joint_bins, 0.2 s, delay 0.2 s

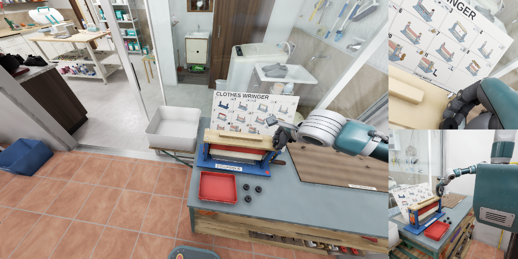R joints 117 71 -124 122 57 -65 74, 510 -274 202, -1 0 -100, 97 -24 -1, 18, tips 15 30 124, 24 63 126, 6 62 125, -9 40 60, -21 39 54. Torso joints 791. Base. Camera 133 6 633, 69 10 -72, 14 -99 0

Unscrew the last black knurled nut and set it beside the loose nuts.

125 132 132 112 183 148 29 7 128 128 128 128 128 128 128 128 128 128 129 127 128 128 128 128 128 128 128
